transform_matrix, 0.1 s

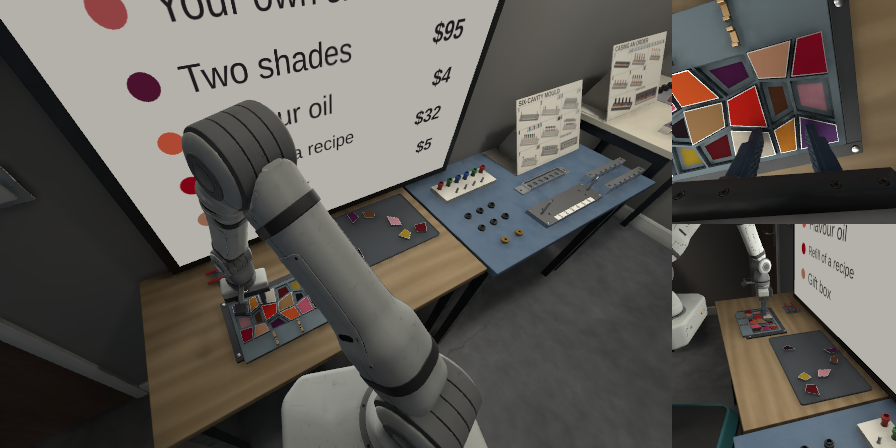R 408 299 29, 0 -1 -100, -15 99 -1, 46. Base. Camera 2 137 774, 66 -11 -74, -17 -99 0
matrix: -0.988 -0.155 0.001 0.408 -0.155 0.988 -0.006 0.299 0.000 -0.006 -1.000 0.029; gripper: 0.046
base: 0.000 0.000 0.000

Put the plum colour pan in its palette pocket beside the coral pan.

matrix: -0.988 -0.155 0.002 0.412 -0.155 0.988 -0.005 0.295 -0.001 -0.006 -1.000 0.048
